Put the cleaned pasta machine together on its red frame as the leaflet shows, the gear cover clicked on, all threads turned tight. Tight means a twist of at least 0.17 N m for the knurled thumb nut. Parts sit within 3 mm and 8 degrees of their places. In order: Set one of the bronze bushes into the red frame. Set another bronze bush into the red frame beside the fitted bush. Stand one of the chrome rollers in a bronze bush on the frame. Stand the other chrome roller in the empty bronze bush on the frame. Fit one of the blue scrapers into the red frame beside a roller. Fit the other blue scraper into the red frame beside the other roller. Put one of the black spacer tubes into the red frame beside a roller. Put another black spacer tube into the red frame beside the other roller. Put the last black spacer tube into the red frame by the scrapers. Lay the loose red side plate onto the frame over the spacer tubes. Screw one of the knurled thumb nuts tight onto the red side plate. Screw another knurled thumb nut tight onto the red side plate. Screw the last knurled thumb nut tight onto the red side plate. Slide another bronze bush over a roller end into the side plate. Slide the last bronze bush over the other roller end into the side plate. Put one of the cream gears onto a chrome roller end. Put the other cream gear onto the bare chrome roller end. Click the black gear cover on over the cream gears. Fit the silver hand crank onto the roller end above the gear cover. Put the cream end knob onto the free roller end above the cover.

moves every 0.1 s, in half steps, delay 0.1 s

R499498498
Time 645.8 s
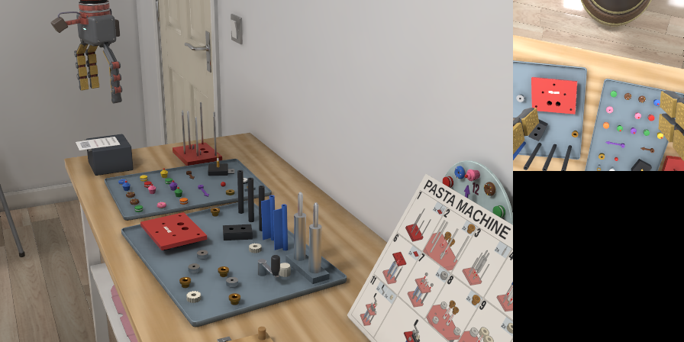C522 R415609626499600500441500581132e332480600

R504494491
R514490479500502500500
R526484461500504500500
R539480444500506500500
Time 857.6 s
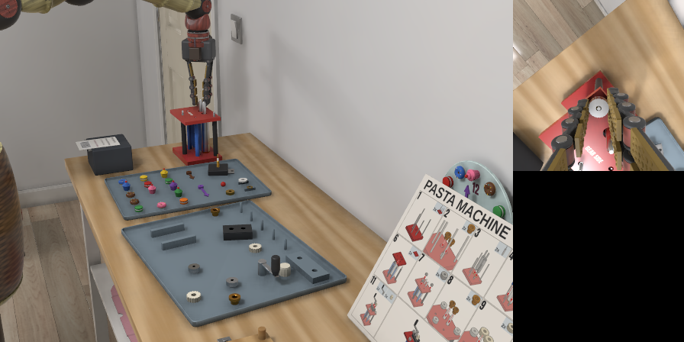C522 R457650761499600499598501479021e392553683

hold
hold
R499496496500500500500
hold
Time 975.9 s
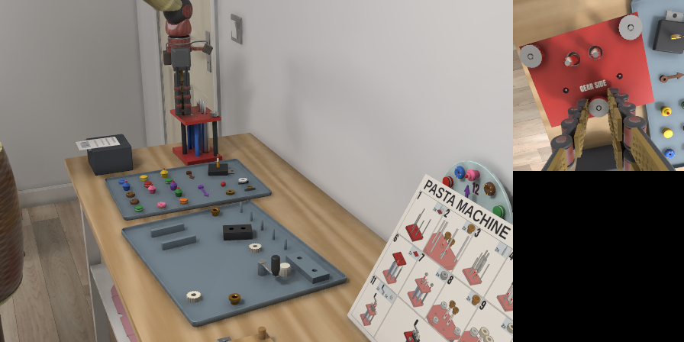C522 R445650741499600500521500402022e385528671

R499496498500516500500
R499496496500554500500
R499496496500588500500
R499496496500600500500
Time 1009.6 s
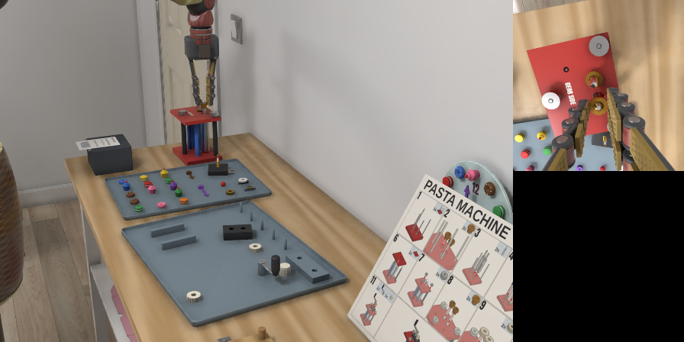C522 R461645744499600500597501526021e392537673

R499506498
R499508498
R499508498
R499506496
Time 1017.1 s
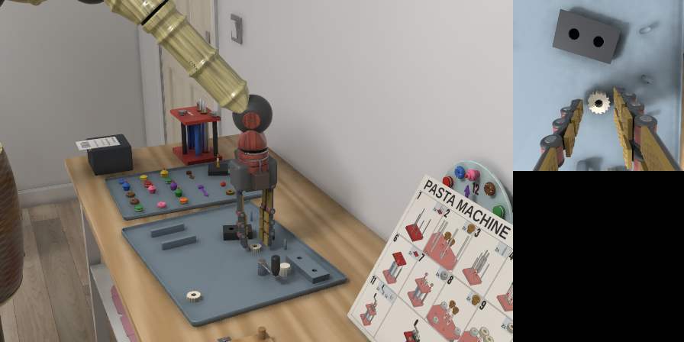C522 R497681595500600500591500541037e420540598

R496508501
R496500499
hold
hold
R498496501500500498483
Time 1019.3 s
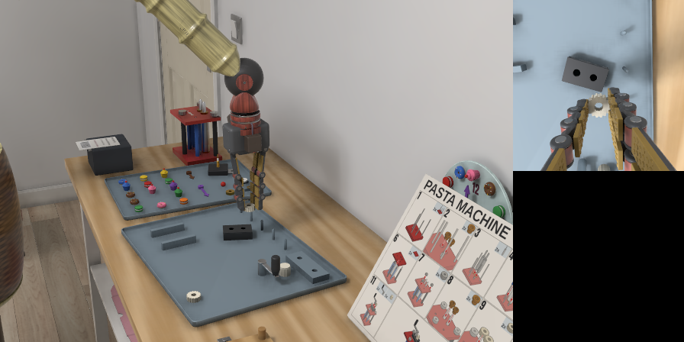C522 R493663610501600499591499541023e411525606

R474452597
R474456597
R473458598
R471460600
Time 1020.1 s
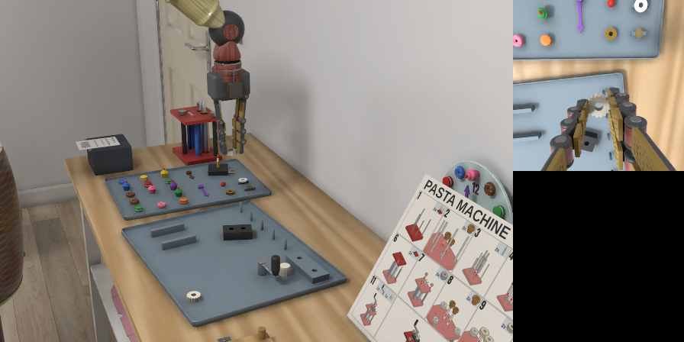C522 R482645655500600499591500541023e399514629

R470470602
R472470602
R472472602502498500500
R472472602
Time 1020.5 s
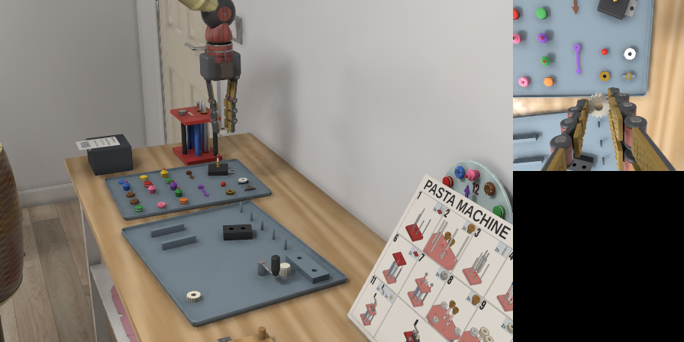C522 R476639677500600499591500541023e395513639

R470474602
R472476602
R472478602
R472478602
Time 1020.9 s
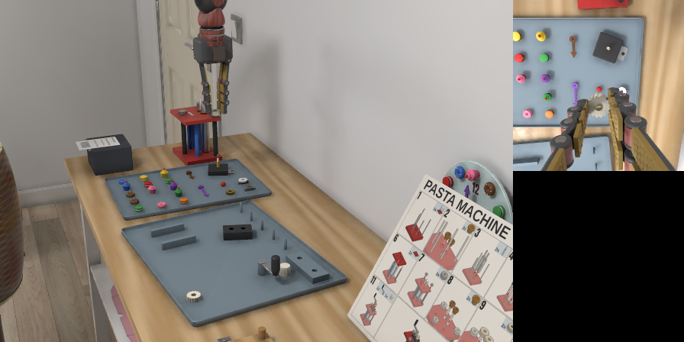C522 R471634700500600499591500541023e392516649

R472478602
R473480600
R473482600
R473484600
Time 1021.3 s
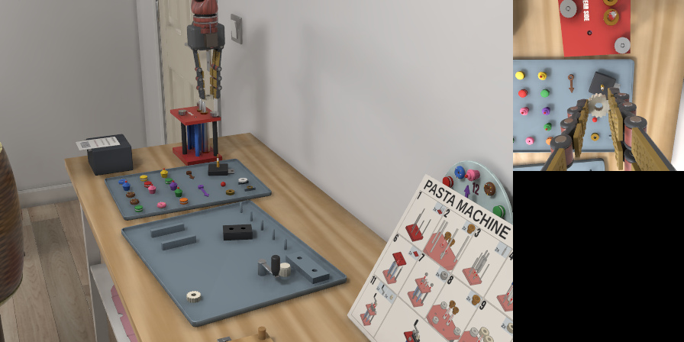C522 R465631722500600499591500541023e390521660

R473486598
R476490589
R479494575502500500500
R484500556
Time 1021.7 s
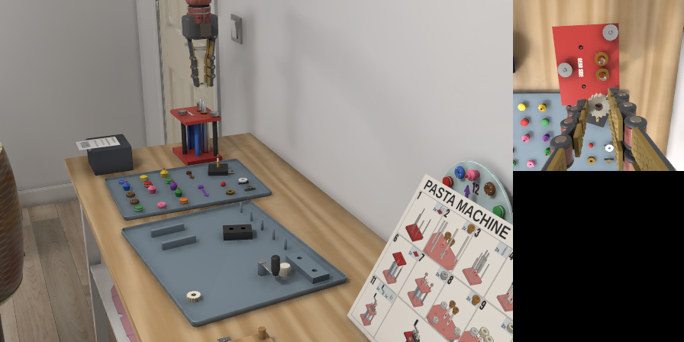C522 R460629741500600499591501541023e389527669

R488508538
R494524517
R497538503
R497540495
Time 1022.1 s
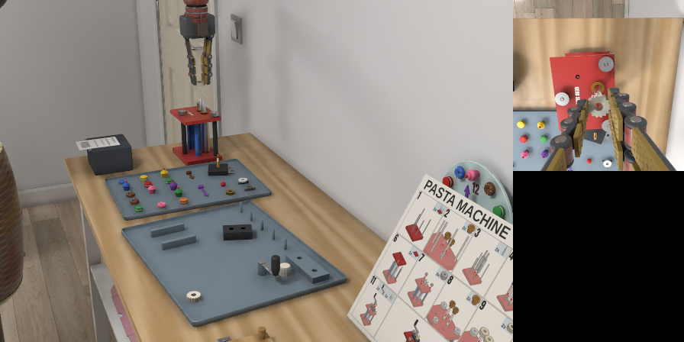C522 R458633751500600499591501541023e390535675

R499528496500500500500
R499512496
hold
hold
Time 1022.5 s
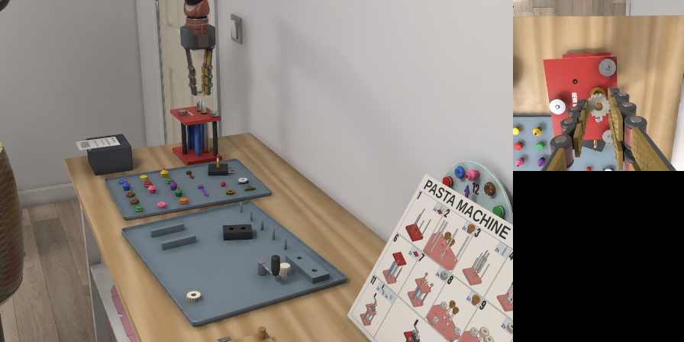C522 R458639751500600499591501541023e390537676

hold
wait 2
R500496494
R500496492
hold
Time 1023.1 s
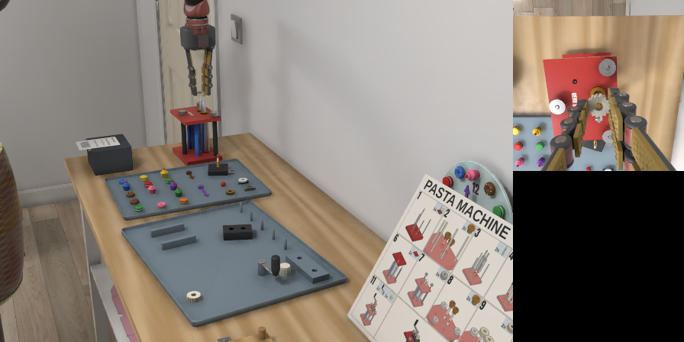C522 R458639750500600499591501541023e390537676

hold
hold
hold
R499498498500502500500
hold
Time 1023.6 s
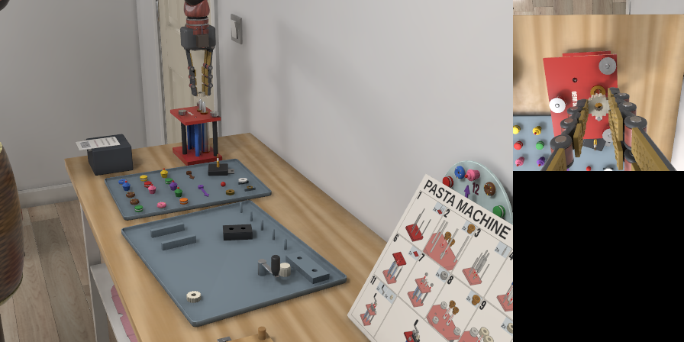C522 R458639750500600499591501541023e390537676

R497498495500504500500
R497498495
R497498495500504500500
R499498498500504500500
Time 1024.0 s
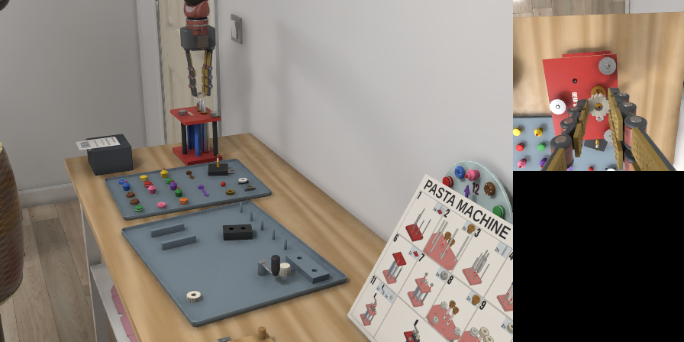C522 R458639750499600499592501539023e390537676

R499498498500504500500
R499500496500504500500
R499504496
R497506495502502500500
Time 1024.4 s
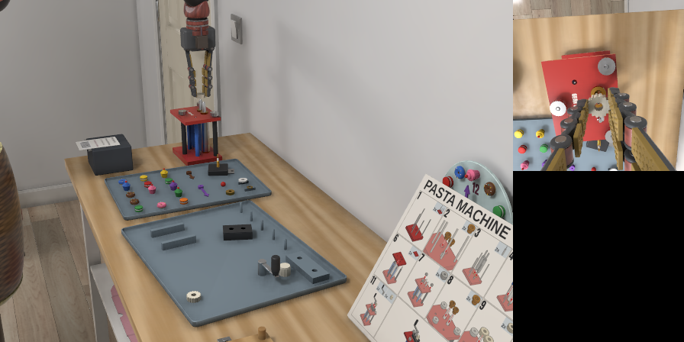C522 R458640750499600499593501536023e390538676

R497506495
R499506496
R499506498
R499508498
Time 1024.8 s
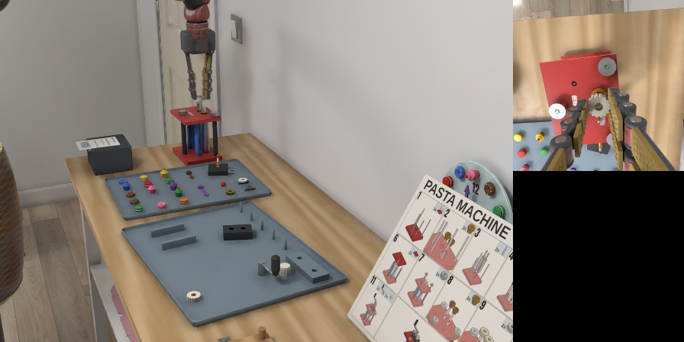C522 R458642750499600499593501536023e391539676

R499508498
R499508496
R499506496
R499506496
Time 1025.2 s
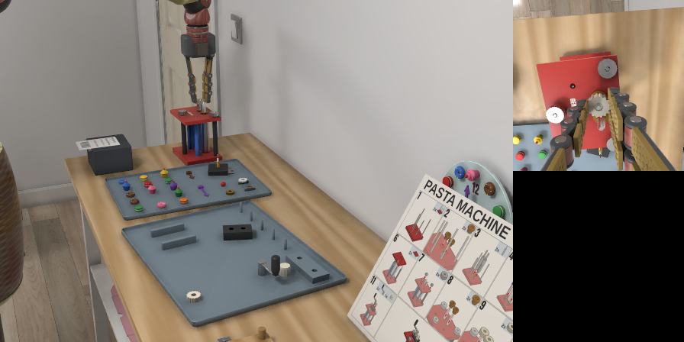C522 R458645750499600499593501536023e391540676

R499508496
R499508496
R499506496
R499506496
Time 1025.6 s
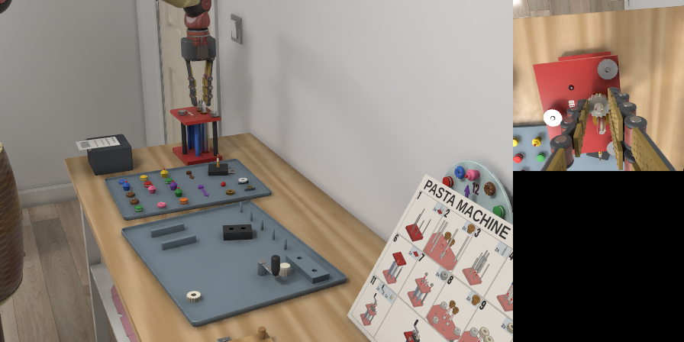C522 R458647750499600499593501536023e391541677

R497508495
R497506497
R499502498
hold
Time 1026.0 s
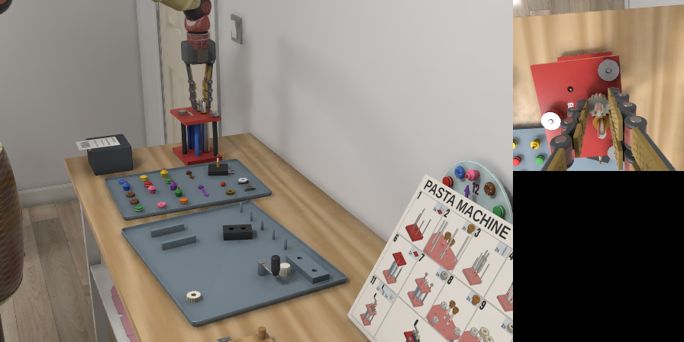C522 R458649750499600499593501536023e391542677

hold
R499498496500500500513
hold
hold
hold
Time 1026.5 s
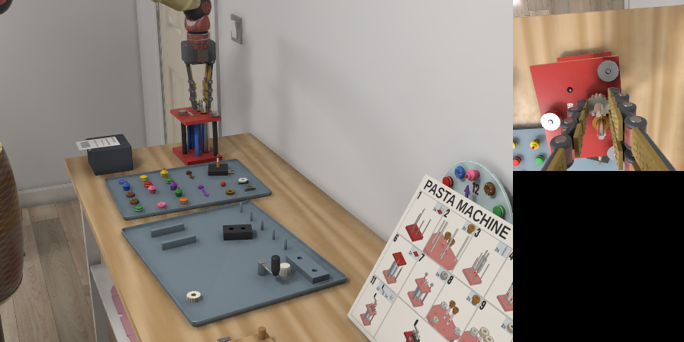C522 R458649750499600499593501536024e391542677

hold
hold
hold
R497482497
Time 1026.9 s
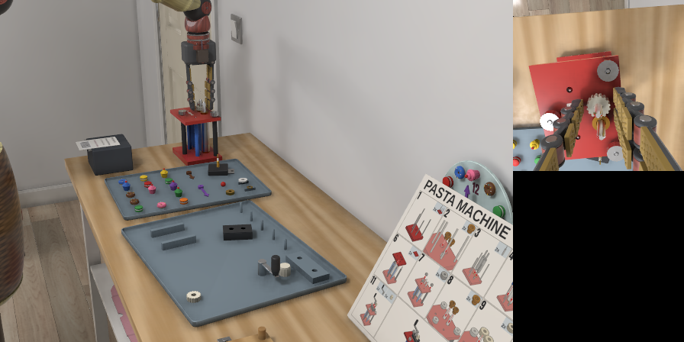C522 R458649750499600499593501536036e391542677

R499466496
R500448492
R500440485500502500500
R500440469500506500500
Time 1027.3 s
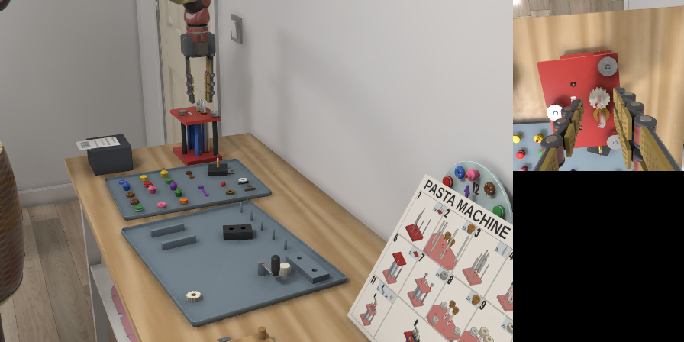C522 R458640749499600499594501535036e390536675

R501450447500510500500
R503458420500514500500
R504466402500518500500
R502474391500520500500
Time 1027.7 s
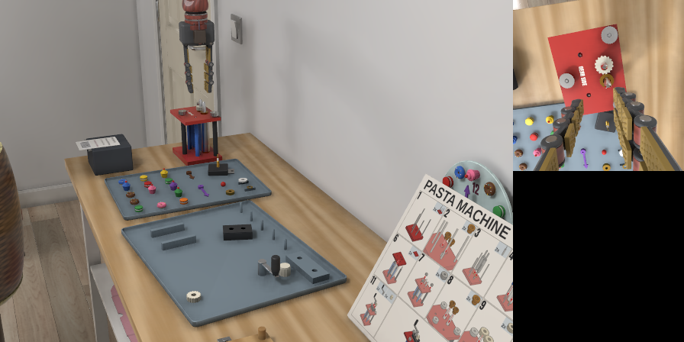C522 R459632734500600500597500526036e388523665

R503480387500520500500
R505486388500522502500
R505492388498522501500
R505496388498520501500
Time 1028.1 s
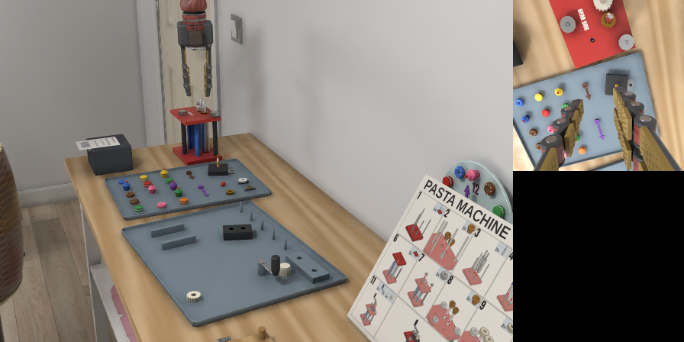C522 R460629710500600500600500510036e386511651

R504498386498520500500
R504500386500522500500
R504500386500522500500
R506502386498520500500
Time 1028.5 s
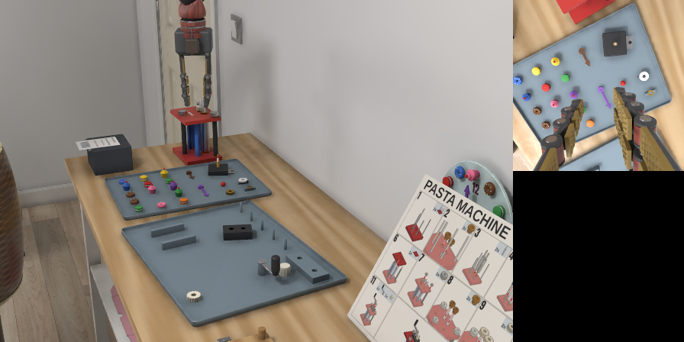C522 R461630686500600501600500494036e384504639

R505504388498520500500
R505508388498520501500
R505508388498522501500
R503510387498522500500
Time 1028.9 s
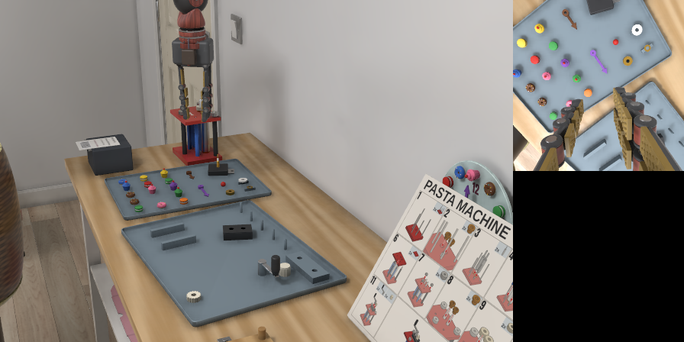C522 R462631666499600500598501481036e383501631

R503510387498520500500
R503510389498520500500
R503514389498520500500
R503516389498520500500
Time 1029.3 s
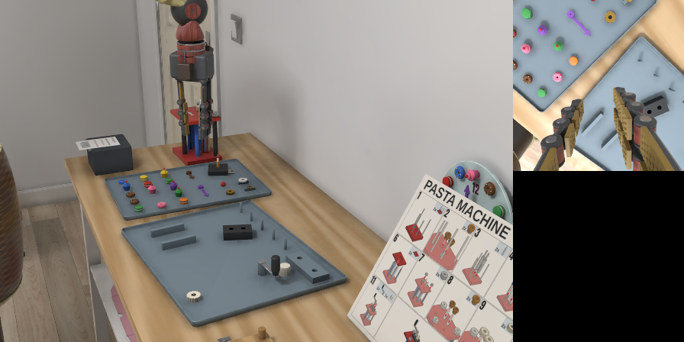C522 R463635639499600500593501464036e384499617

R505516390500520500500
R504516392500522500500
R502518391498522500500
R500520391496520499500
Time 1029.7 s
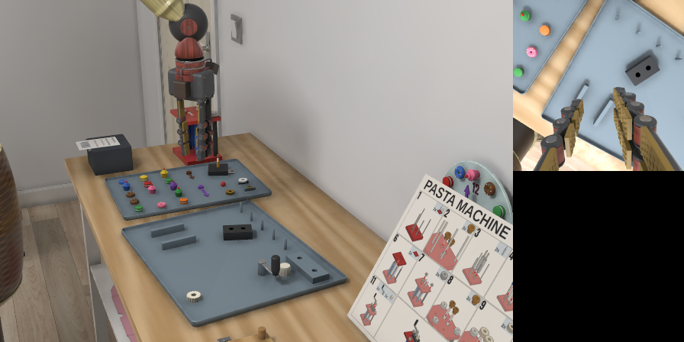C522 R464639615499600501586501449036e386500607

R502522391498520500500
R502522393498520500500
R502524393498520500500
R504526394498520500500
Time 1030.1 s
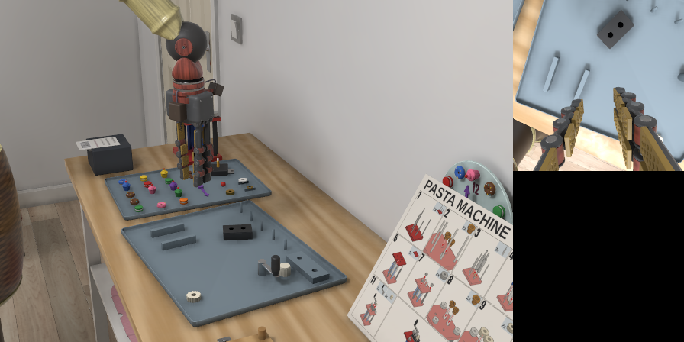C522 R465645592499600501578501437036e389503597

R504528394498520500500
R503530396499520498500
R501534397497520497500
R502538400496518499500
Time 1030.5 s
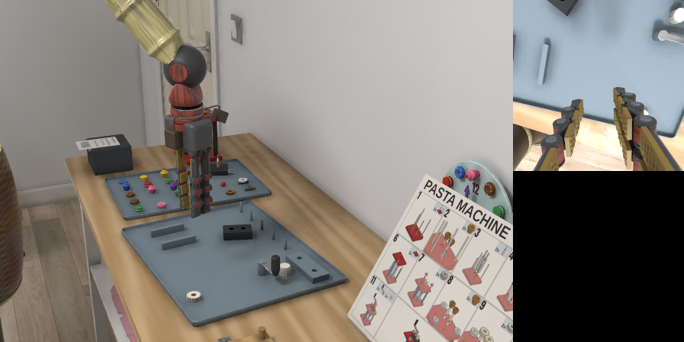C522 R466651572500600501569501427036e392507588

R502544402498518500500
R504552408498518500500
R501558420498516500500
R500560442498510500500
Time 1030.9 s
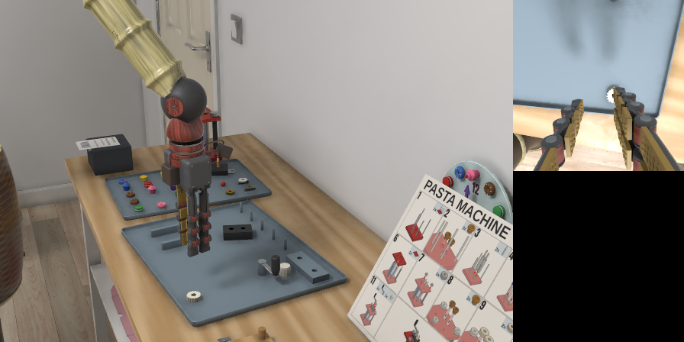C522 R467664549499600501557501418036e399518574

R500558465499506498500
R499546487
R499532498
R498514501
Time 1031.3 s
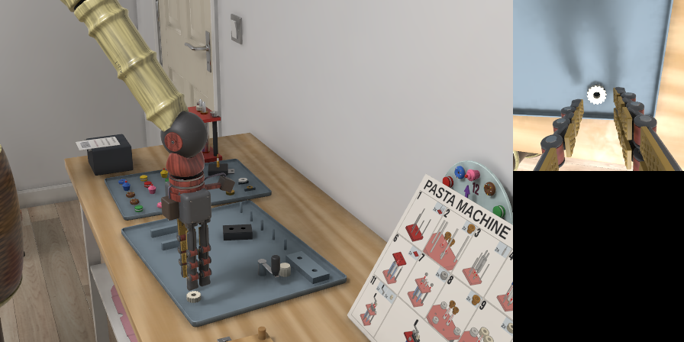C522 R468675544500600501555501416036e403525570

R498504501498500500500
R498498501
hold
hold
